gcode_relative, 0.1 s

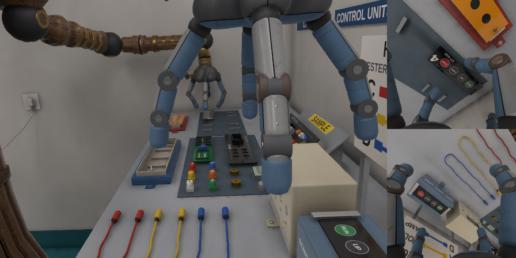R 712 -392 253, 0 0 -100, 0 100 0, 195, tips 0 -110 179, 109 0 179, 0 109 179, -109 0 179. L 601 677 63, 0 0 -100, -100 0 0, 80, tips 0 50 179, 146 0 157, 0 -49 179, -146 0 157. Base. Camera 676 -718 351, -10 96 -28, 99 8 -7

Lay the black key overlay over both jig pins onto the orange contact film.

T2 G91 G1 X-0.2 Y0.3 Z-0.6 A0.0 B0.0 C0.0 S79.8
